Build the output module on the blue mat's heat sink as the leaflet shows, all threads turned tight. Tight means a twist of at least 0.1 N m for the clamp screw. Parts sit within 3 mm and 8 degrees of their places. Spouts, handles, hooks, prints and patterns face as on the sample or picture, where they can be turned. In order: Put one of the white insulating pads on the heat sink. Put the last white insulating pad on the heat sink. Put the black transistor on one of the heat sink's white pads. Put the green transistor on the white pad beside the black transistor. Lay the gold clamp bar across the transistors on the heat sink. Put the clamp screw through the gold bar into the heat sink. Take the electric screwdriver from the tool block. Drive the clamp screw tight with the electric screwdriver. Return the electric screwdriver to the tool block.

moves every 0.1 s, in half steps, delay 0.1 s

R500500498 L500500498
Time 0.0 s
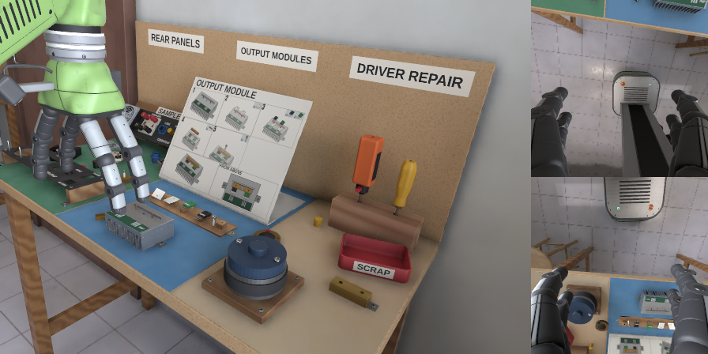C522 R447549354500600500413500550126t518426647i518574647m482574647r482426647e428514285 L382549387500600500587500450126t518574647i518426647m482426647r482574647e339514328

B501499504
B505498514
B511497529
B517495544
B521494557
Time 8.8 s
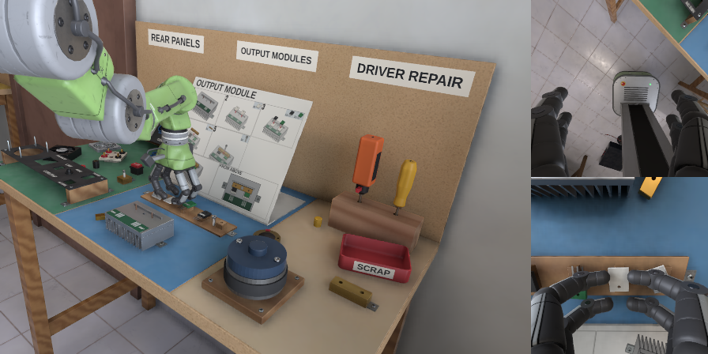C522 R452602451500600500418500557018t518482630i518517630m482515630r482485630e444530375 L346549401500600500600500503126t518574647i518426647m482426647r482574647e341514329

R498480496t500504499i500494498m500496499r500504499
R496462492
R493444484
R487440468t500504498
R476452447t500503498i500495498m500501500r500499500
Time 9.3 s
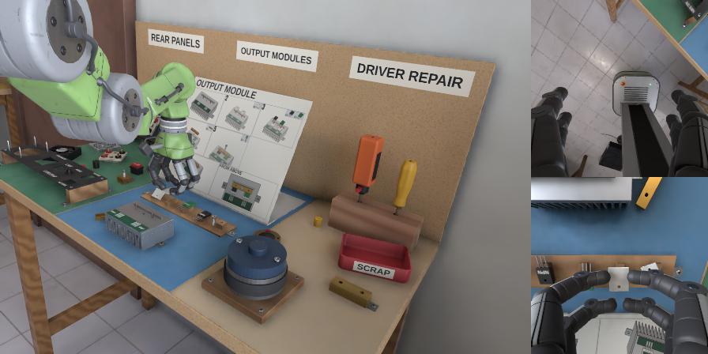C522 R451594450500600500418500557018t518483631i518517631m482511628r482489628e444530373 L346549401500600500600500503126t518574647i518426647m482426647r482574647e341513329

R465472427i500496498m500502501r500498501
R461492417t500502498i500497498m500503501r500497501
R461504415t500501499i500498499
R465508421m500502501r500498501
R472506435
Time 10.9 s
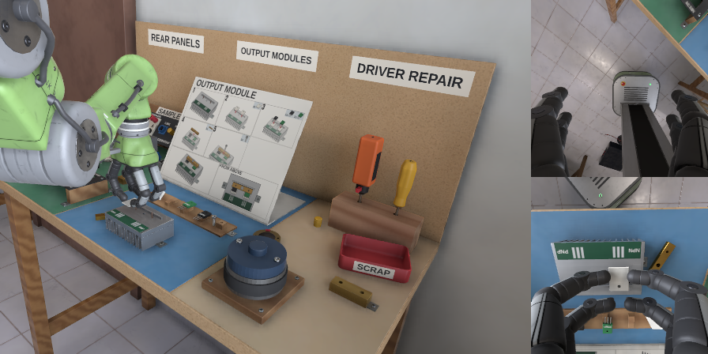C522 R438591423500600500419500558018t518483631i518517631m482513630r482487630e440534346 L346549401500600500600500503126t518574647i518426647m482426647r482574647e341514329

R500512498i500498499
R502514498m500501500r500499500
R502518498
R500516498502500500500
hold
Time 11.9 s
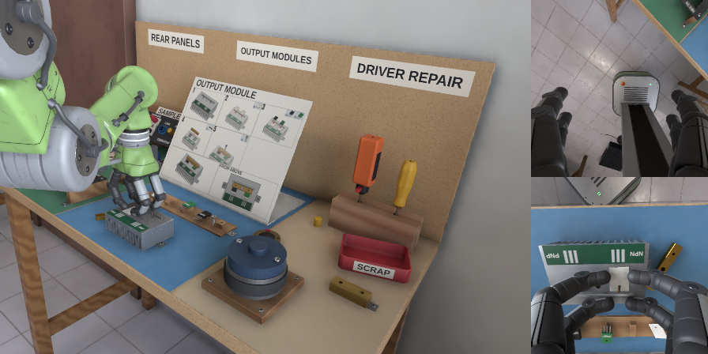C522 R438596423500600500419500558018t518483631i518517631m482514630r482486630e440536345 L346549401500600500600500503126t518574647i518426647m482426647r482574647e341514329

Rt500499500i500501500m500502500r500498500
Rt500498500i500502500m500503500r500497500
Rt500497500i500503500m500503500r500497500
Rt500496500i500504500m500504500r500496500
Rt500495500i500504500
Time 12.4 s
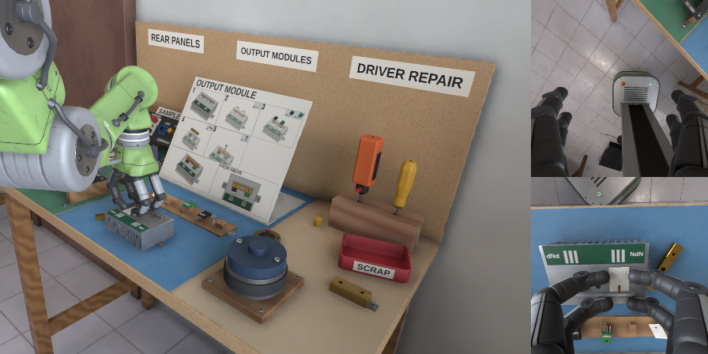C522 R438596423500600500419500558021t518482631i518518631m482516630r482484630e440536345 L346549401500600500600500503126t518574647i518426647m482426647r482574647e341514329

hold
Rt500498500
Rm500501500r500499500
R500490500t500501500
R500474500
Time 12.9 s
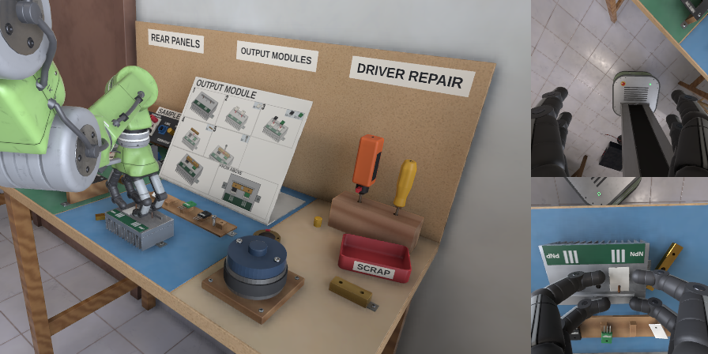C522 R438596423500600500419500558029t518477631i518522631m482520630r482480630e440536345 L346549401500600500600500503126t518574647i518426647m482426647r482574647e341514329

R500462502500490500500i500499500m500501500r500499500
R500458506500474500500t500501500
R500468510500456500500
R501484514500442500500
R501496518500434500500
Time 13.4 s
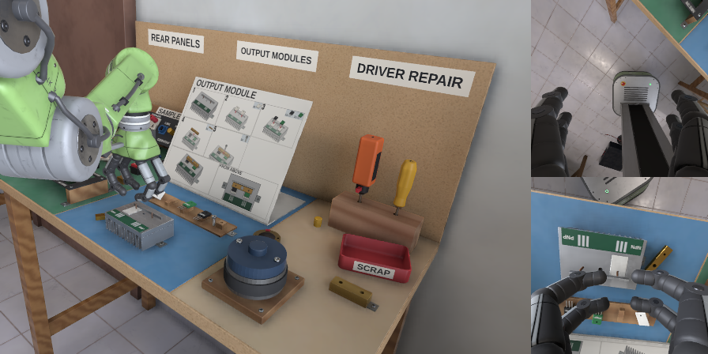C522 R438588424500600500408499539027t518479631i518521631m482521630r482479630e440533347 L346549401500600500600500503126t518574647i518426647m482426647r482574647e341514329

R501500520500432500500
R501500518500432500500
R501500518500432500500e499486518
R501500518500430500500e499486518
R501500518502430500500e499488518
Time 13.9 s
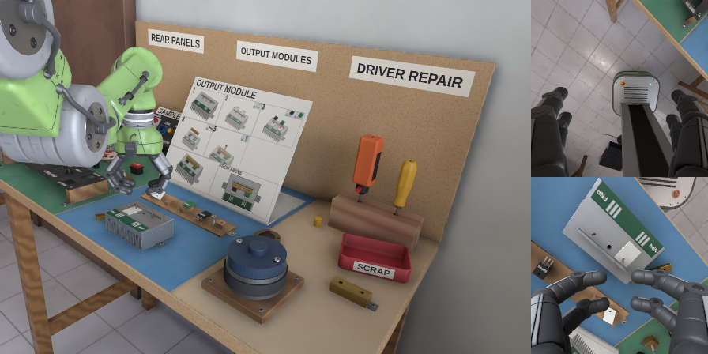C522 R438588430499600500402499480026t518479631i518521631m482521630r482479630e440531352 L346549401500600500600500503126t518574647i518426647m482426647r482574647e341513329

R501502516502432500500
R501500518502432500500
R503500518500432498500
R503498518500432498500
R501498518502432500500
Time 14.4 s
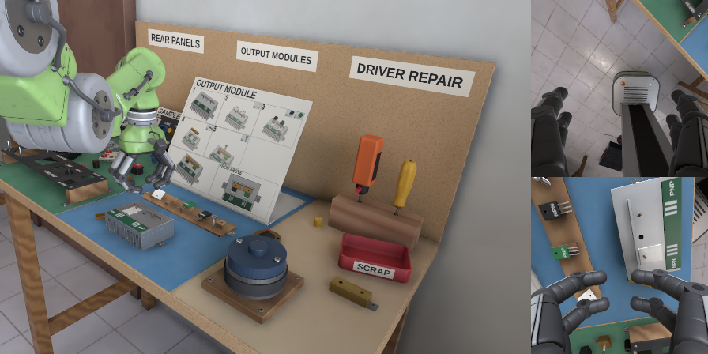C522 R439588435500600500432500427026t518479631i518521631m482521630r482479630e440528357 L346549401500600500600500503126t518574647i518426647m482426647r482574647e341513329

R501500518502432500500
R501500518500432500500
R501500518500432500500
R501500518500432500500
R501500518502432500500
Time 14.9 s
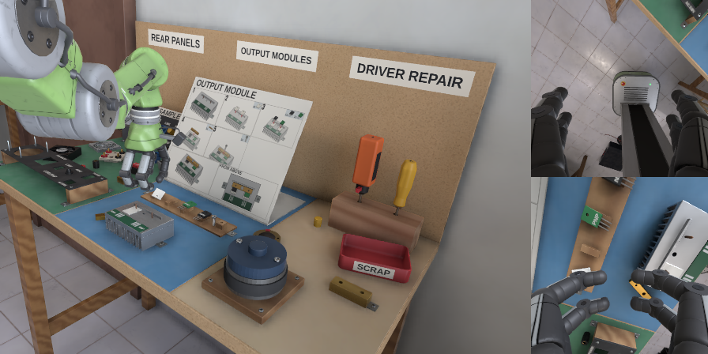C522 R439589440500600500486500401026t518479631i518521631m482521630r482479630e440526362 L346549401500600500600500503126t518574647i518426647m482426647r482574647e341513329

R501502518500432500500
R501504516500432500500
R501508518502434500500
R501512516502436500500
R501514516500438500500
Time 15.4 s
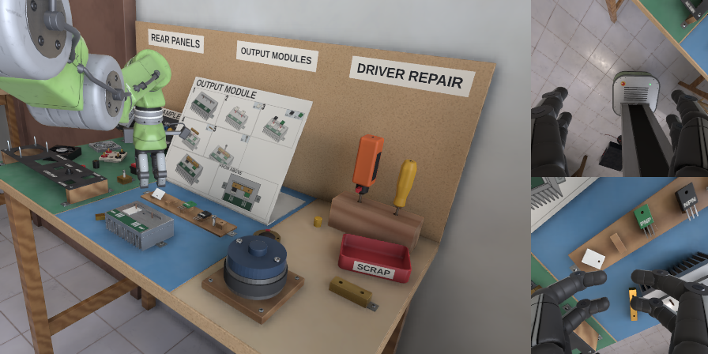C522 R439590445500600500544500410026t518479631i518521631m482521630r482479630e440524367 L346549401500600500600500503126t518574647i518426647m482426647r482574647e341513329

R501514516500438500500
R501514516500438500500
R501514516502436500500
R501514516502438500500
R501514514500442500500
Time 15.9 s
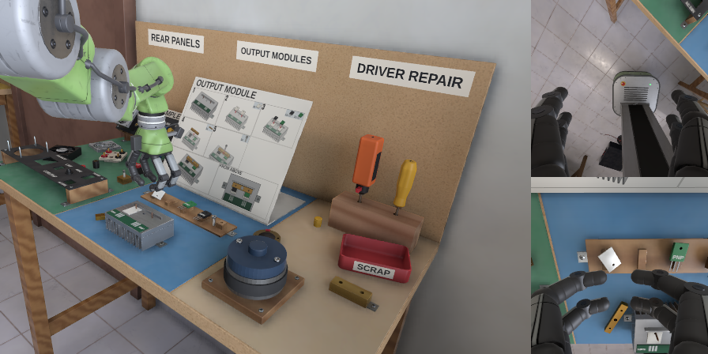C522 R439594449500600500585500448026t518479631i518521631m482521630r482479630e440522372 L346549401500600500600500503126t518574647i518426647m482426647r482574647e341513329

R501510514500450500500
R500508510500462500500
R500506504502478500500
hold
hold
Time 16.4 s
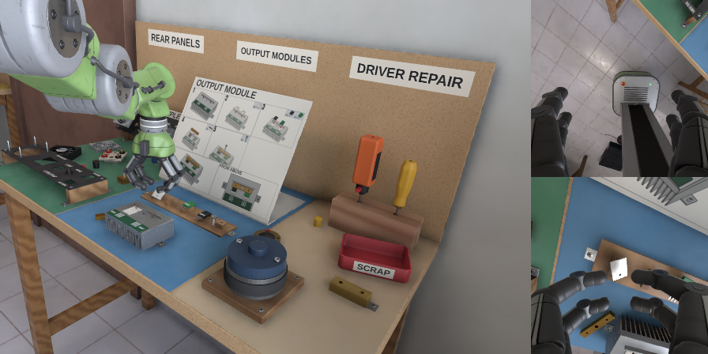C522 R440597452500600500598500479026t518479631i518521631m482521630r482479630e440521376 L346549401500600500600500503126t518574647i518426647m482426647r482574647e341513329

R500496498500500500500
hold
hold
R500500498500508500500
R500502496498520500500
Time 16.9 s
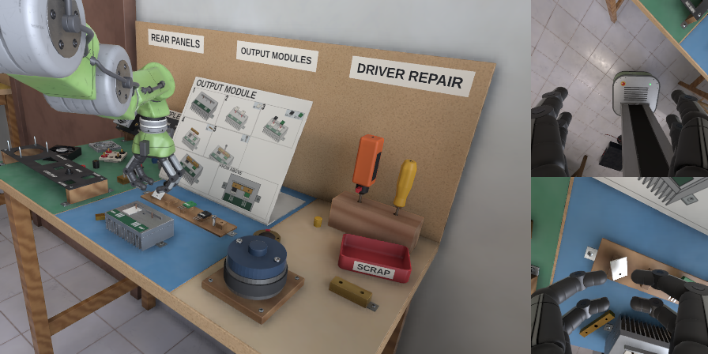C522 R440597452500600500598500479026t518479631i518521631m482521630r482479630e440521376 L346549401500600500600500503126t518574647i518426647m482426647r482574647e341513329

R500502494496534498500
R500502492494544498500
R498504492494554498500
R498504492492558498500
R498504492492556500500
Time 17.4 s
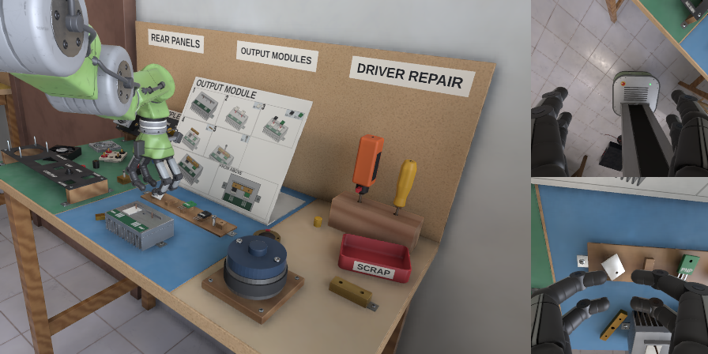C522 R439598451501600496584497445026t518479631i518521631m482521630r482479630e440521377 L346549401500600500600500503126t518574647i518426647m482426647r482574647e341513329

R500502494494548500500
R500508494496532500500
R500512496498518500500
R500514496
R500508500500502500500
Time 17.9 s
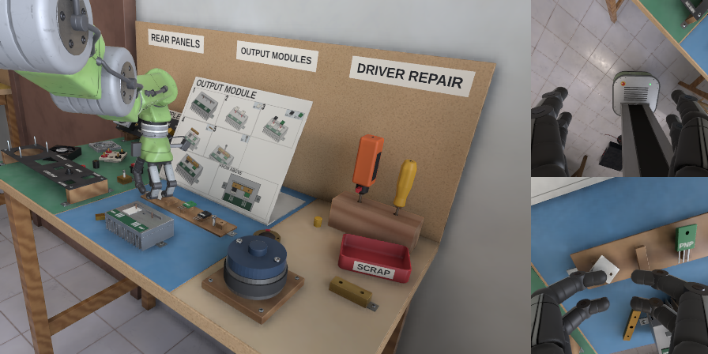C522 R439600450498600491563494422026t518479631i518521631m482521630r482479630e440522380 L346549401500600500600500503126t518574647i518426647m482426647r482574647e341513329

R496506500
R494500502
R492500502
R490498504
R492494502
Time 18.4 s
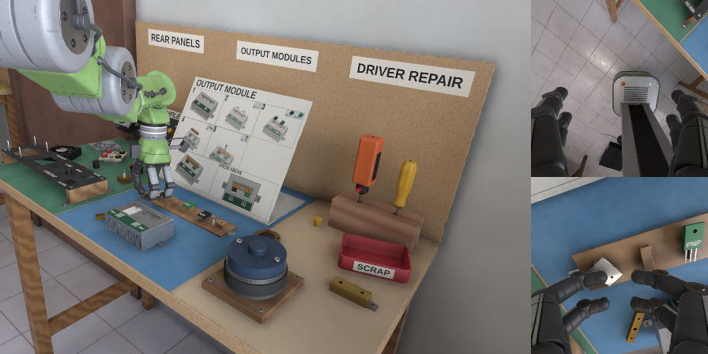C522 R438601451498600491562494422026t518479630i518521631m482521630r482479630e440522381 L346549401500600500600500503126t518574647i518426647m482426647r482574647e341513329

R498490500
R502486498502492500500
R504484498502482500500
R502486498504466500500
R502490502506452500500
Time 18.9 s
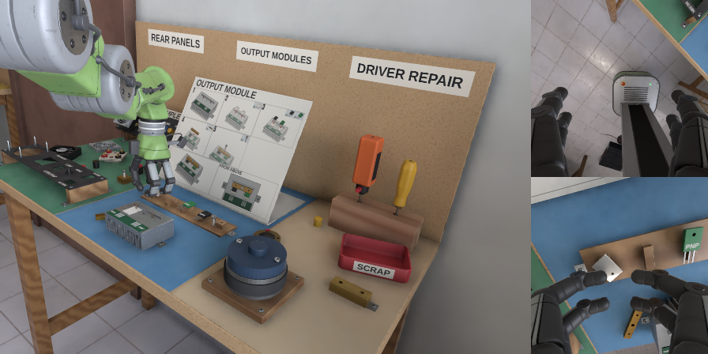C522 R438599451499600492569495428026t518479631i518521631m482521630r482479630e439521380 L346549401500600500600500503126t518574647i518426647m482426647r482574647e341513329

R502494502506442500500
R504494504508436502500
R504496502508438502500
R504494502506444502500
R502496502504456502500
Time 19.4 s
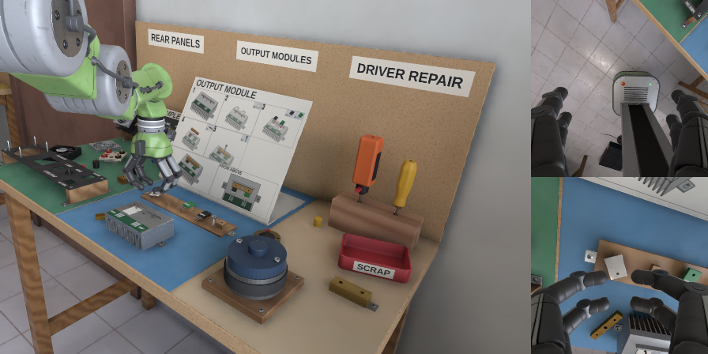C522 R438597452501600498596499472026t518479631i518521631m482521630r482479630e439521377 L346549401500600500600500503126t518574647i518426647m482426647r482574647e341513329

R502496502504470502500
R500498500502484502500
hold
hold
hold
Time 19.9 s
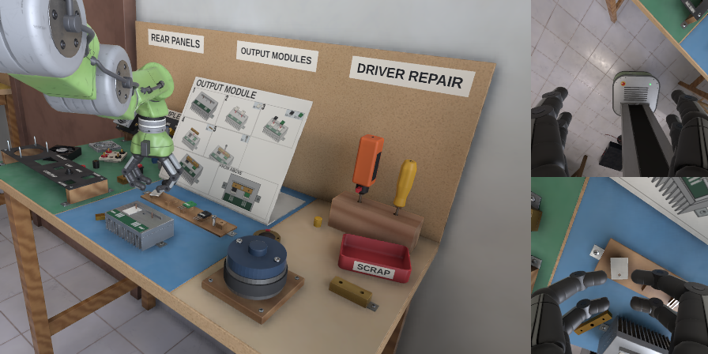C522 R439597453500600500600500490026t518479631i518521631m482521630r482479630e439521377 L346549401500600500600500503126t518574647i518426647m482426647r482574647e341513329

R500510496
R500520496500502500500
R500526496
R500522498500502500500
R500514498
hold
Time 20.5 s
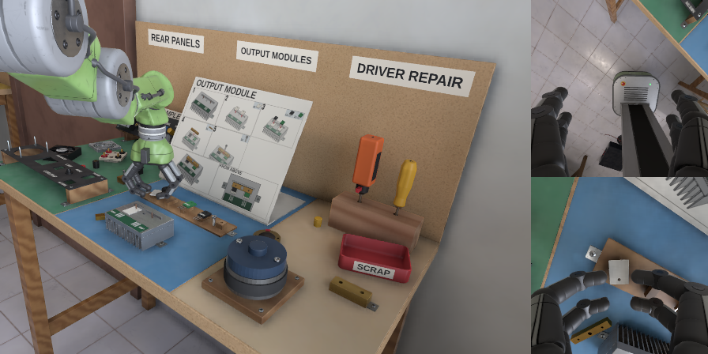C522 R439602453500600500599500489026t518479631i518521631m482521630r482479630e439522377 L346549401500600500600500503126t518574647i518426647m482426647r482574647e341513329

hold
hold
Rt500505500i500495500m500495500r500505500
hold
Ri500495500
Rt500501499i500497498m500498499r500502499
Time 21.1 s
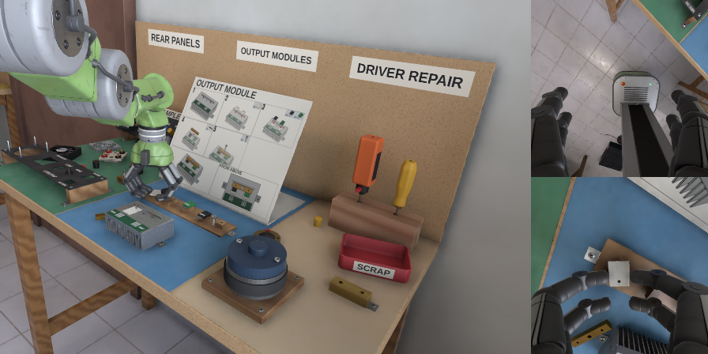C522 R439602453500600500599500489020t518482631i518518631m482518630r482482630e439523377 L346549401500600500600500503126t518574647i518426647m482426647r482574647e341513329

Rt500502498i500495497m500496498r500504498
Rm500497498r500503498
R500490498t500504498i500495498m500496498r500504498
R502474496
R504452490500504500500i500494498m500498500r500502500
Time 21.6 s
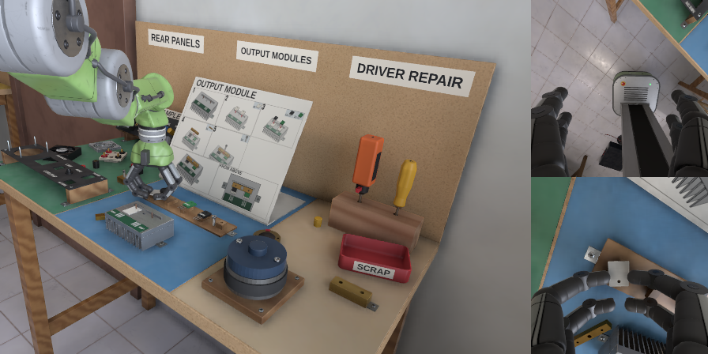C522 R439602453500600500599500489018t518483630i518517630m482513628r482487628e439522377 L346549401500600500600500503126t518574647i518426647m482426647r482574647e341513329

R505432480500510500500
R507434474500526500500
R507458474500546500500
R507482476498560500500t500503499i500495498m500501501r500499501
R507496478498566500500t500502499i500496499m500502501r500498501
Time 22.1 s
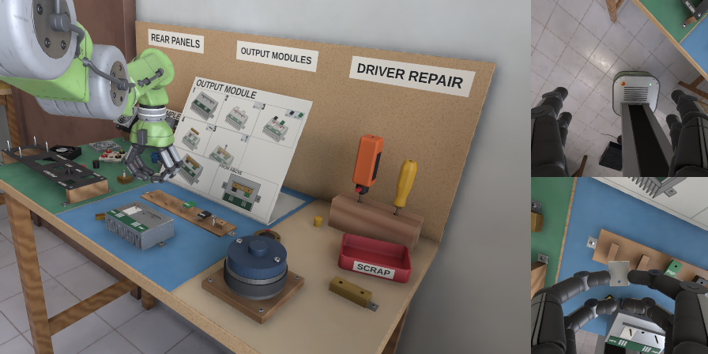C522 R440589448500600501596501471018t518483631i518517631m482511628r482489628e440521371 L346549401500600500600500503126t518574647i518426647m482426647r482574647e341513329

R507500478500566500500i500497499m500503501r500497501
R505502478500566500500i500498499
R505500476500566500500t500501499m500502501r500498501
R507500478498566500500
R507502476498566500500
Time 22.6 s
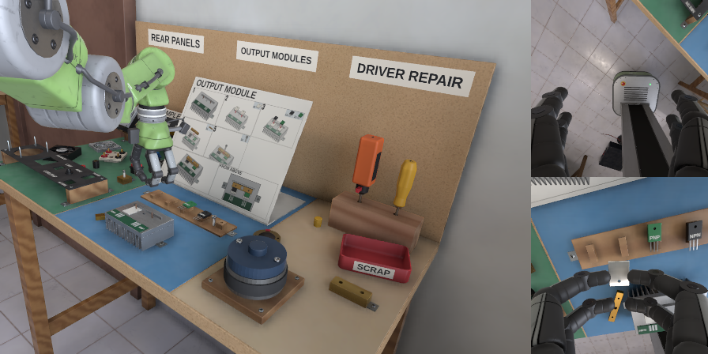C522 R442588443500600501564501423018t518483631i518517631m482514629r482486629e440524365 L346549401500600500600500503126t518574647i518426647m482426647r482574647e341513329

R507500478500566500500t500502499i500497498m500499499r500501499
R505502478500566500500t500503499i500496498
R505500478500566500500t500504499i500495498m500497499r500503499
R507500478500566500500t500505498i500494498m500497499r500503499
R507502476498566500500m500497499r500503499
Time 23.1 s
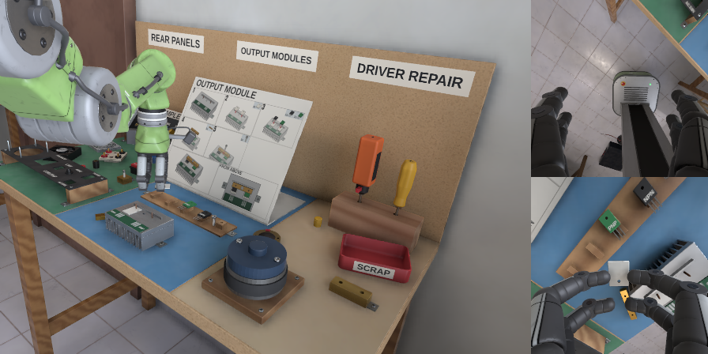C522 R443589437500600500510500401018t518483631i518517631m482513629r482487629e441527360 L346549401500600500600500503126t518574647i518426647m482426647r482574647e341513329

R505502478498566500500t500504498m500499500r500501500
R505500478500566500500t500503499i500495498m500501501r500499501
R507500478500566500500m500502501r500498501
R507500478500566500500t500502499i500496498
R507500478500566500500m500502501r500498501
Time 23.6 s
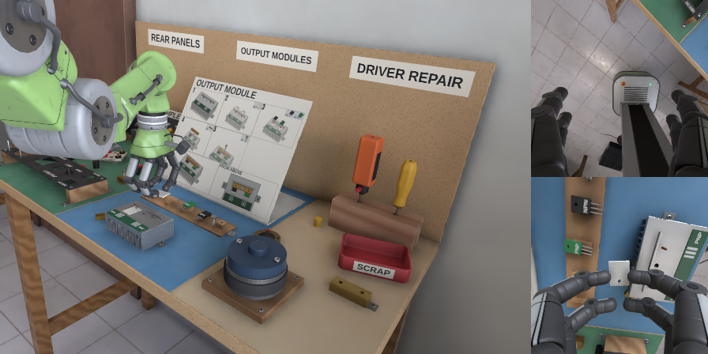C522 R445589432500600500453500412018t518483631i518517631m482512629r482488629e441530355 L346549401500600500600500503126t518574647i518426647m482426647r482574647e341513329

R507500478500566500500i500497499
R505502478500566500500
R505502478500566500500m500501500r500499500
R507500478498566500500
R507500478498566500500t500501499
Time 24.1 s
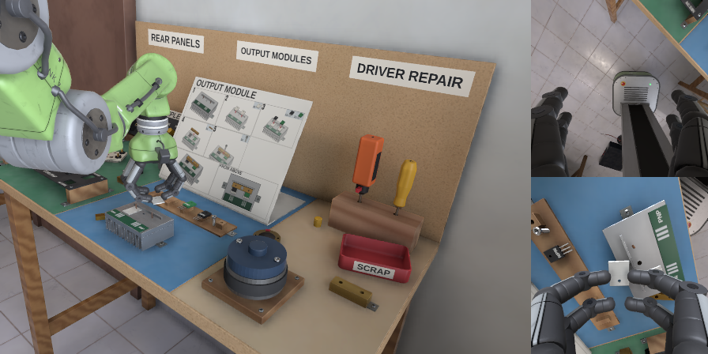C522 R446590427500600501412500453018t518483631i518517632m482514630r482486630e441532349 L346549401500600500600500503126t518574647i518426647m482426647r482574647e341513329

R507500478500566500500
R505502476500566500500
R505500476500566500500
R505500478500566500500
R507500478500564500500
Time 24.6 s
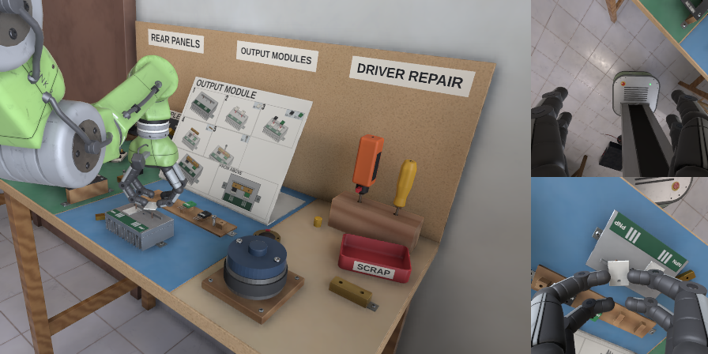C522 R448590421500600500401500510018t518483631i518517632m482514630r482486630e441534344 L346549401500600500600500503126t518574647i518426647m482426647r482574647e341513329

R507500480500560500500
R505500482500552500500
R504500488500538500500
R502500490500524500500
hold
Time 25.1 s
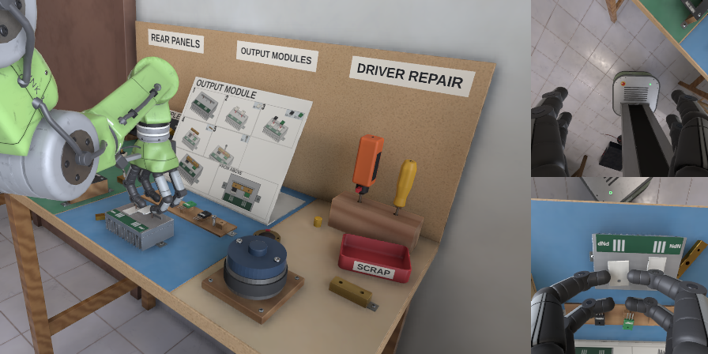C522 R449590417500600500417500556018t518483631i518517631m482514630r482486630e440536340 L346549401500600500600500503126t518574647i518426647m482426647r482574647e341513329

R500500498
hold
hold
R500502500500500500500
R502508500
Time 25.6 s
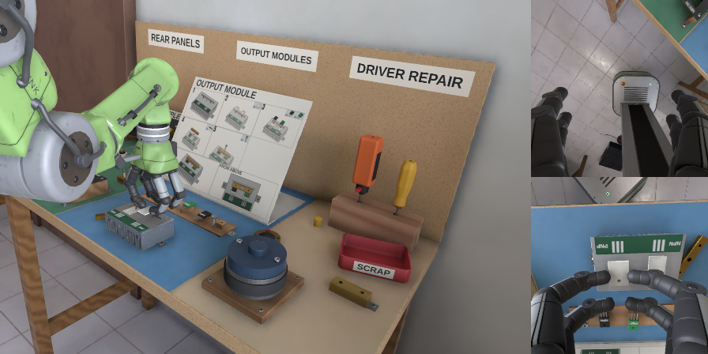C522 R450591416500600500420500559018t518483631i518517631m482514630r482486630e440536340 L346549401500600500600500503126t518574647i518426647m482426647r482574647e341513329

R502514500
R500516500
R500518500
R500518498
R500512498
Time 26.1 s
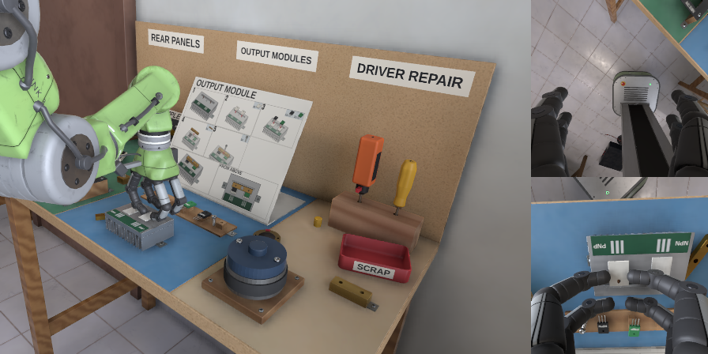C522 R450595417500600500420500559018t518483631i518517631m482514630r482486630e440537340 L346549401500600500600500503126t518574647i518426647m482426647r482574647e341513329

hold
Ri500497498
Rt500502499
Ri500498499
Rt500501500i500499500
Rt500499500i500501500
Rt500498500m500502500r500498500
Rt500497500i500503500m500503500r500497500
Rt500496500i500504500m500505500r500495500
hold
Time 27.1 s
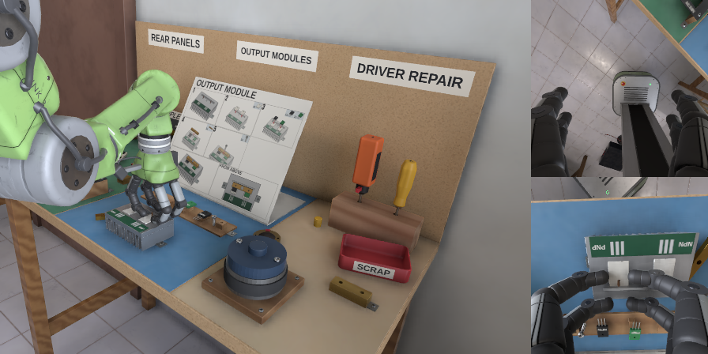C522 R450596417500600500420500559021t518481631i518518631m482516630r482484630e440537340 L346549401500600500600500503126t518574647i518426647m482426647r482574647e341513329

hold
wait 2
R500498498
R500486498
R502472500t500501500
R512462510500498500500
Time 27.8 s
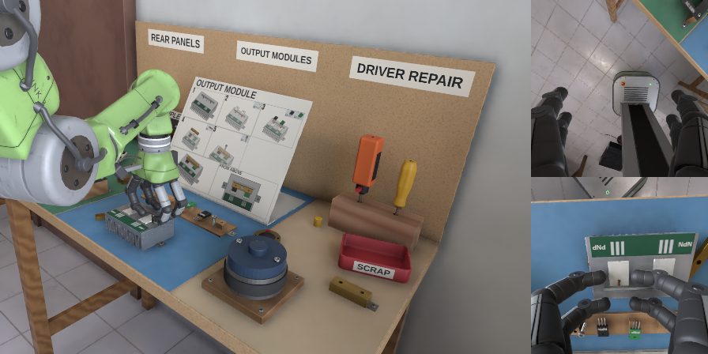C522 R450595417500600500420500559027t518478631i518521631m482519630r482481630e440537340 L346549401500600500600500503126t518574647i518426647m482426647r482574647e341513329

R527460521500494500500m500501501r500499501
R545476538500486500500t500501500
R560500552500480500500
R568518559500480500500
R566524558500480498500
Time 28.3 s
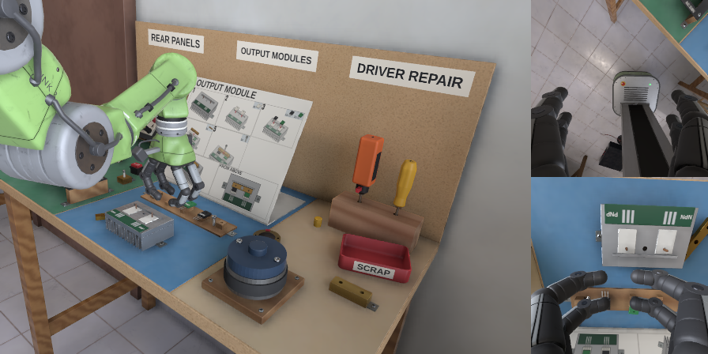C522 R458589424499600500415499552025t518479631i518521631m482520631r482480631e442535349 L346549401500600500600500503126t518574647i518426647m482426647r482574647e341513329

R560526552500482498500
R552526544502484498500
R539520533502488500500
R525514521502492500500
R512506510
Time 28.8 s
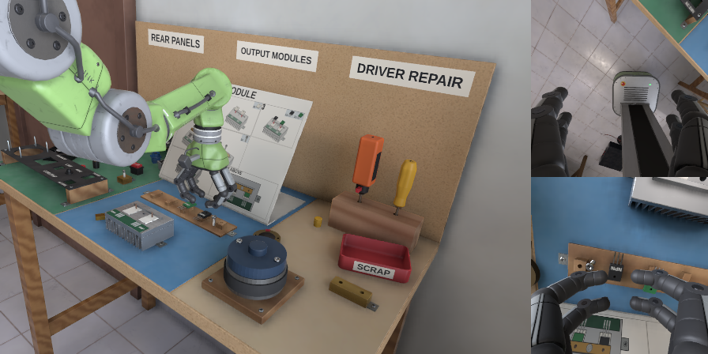C522 R473595437499600500408500539025t518480631i518521631m482520631r482480631e449533364 L347549401500600500600500503126t518574647i518426647m482426647r482574647e341513329

R504502502
hold
hold
R498508498
R500520498
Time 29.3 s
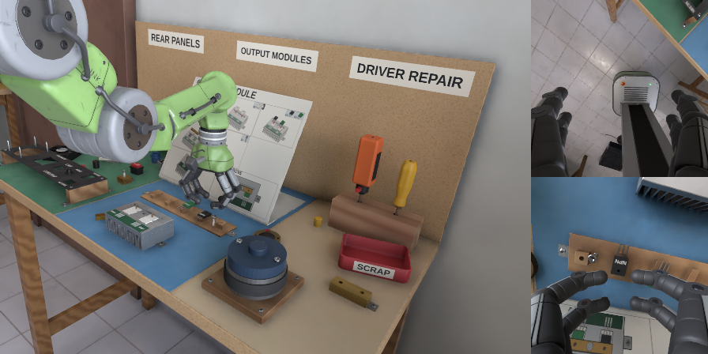C522 R475596438500600500407499537025t518480631i518521631m482520631r482480631e450532365 L347549401500600500600500503126t518574647i518426647m482426647r482574647e341513329

R500526498500502500500
R500524498
R498514498
hold
hold
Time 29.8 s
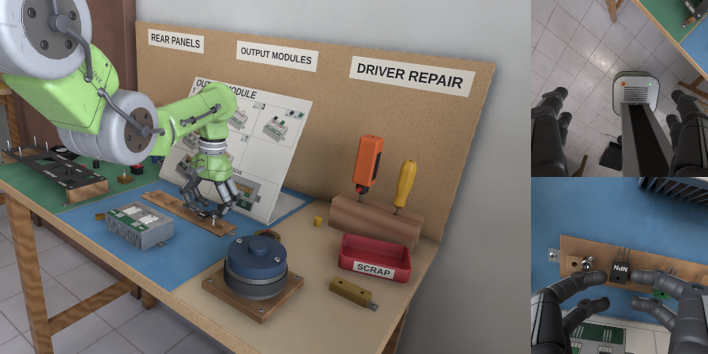C522 R475602438499600500408499538025t518480631i518521631m482520631r482480631e450533365 L347549401500600500600500503126t518574647i518426647m482426647r482574647e341513329

hold
Rt500505500i500495500m500495500r500505500
hold
Rt500505500i500495500m500495500r500505500
Rt500503500i500496500m500496500r500504500
Rt500499499i500498499m500498499r500502499
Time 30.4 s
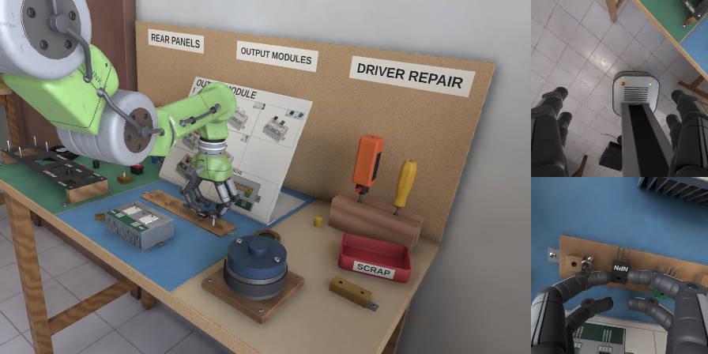C522 R475602438499600500408499538017t518484631i518517631m482515631r482485631e450533365 L347549401500600500600500503126t518574647i518426647m482426647r482574647e341513329

Rt500501498i500494497m500496497r500504497
R500500498m500496497r500504497
Rt500503499i500494498m500495498r500505498
R498490498t500504499i500494498m500496499r500504499
R496476496
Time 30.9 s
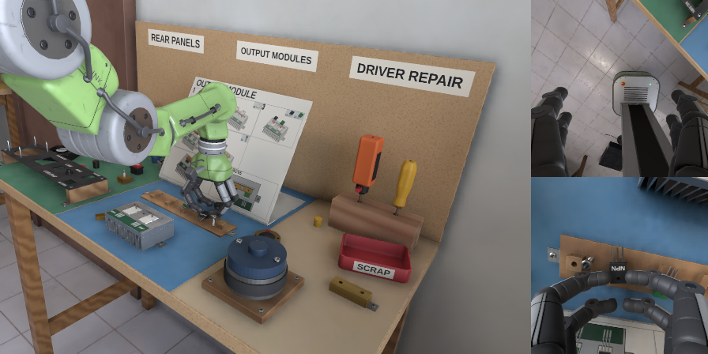C522 R475602438499600500408499538014t518484630i518514630m482510628r482490628e450533365 L347549401500600500600500503126t518574647i518426647m482426647r482574647e341513329

R490456494t500505498i500493497m500497500r500503500
R480436491
R459436484i500494498m500500501r500500501
R433456475t500504498i500495498m500501501r500499501
R413480467t500503498i500496498m500502501r500498501
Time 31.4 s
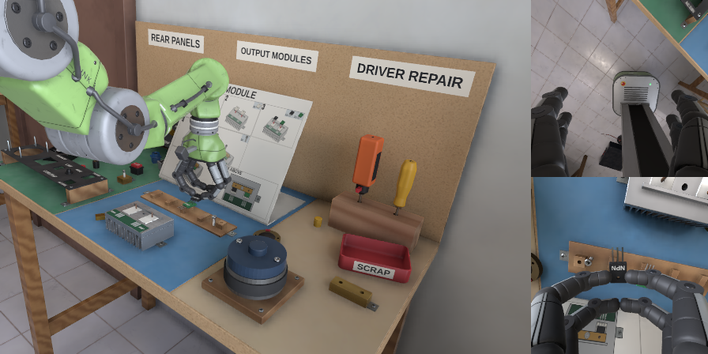C522 R469590436500600501408499538014t518484631i518514631m482508628r482492628e448532362 L347549401500600500600500503126t518574647i518426647m482426647r482574647e341513329

R403496464m500503501r500497501
R405504464500498500500t500502499i500497498
R409508465
R425506473i500497499
R445504478i500498499m500501501r500499501
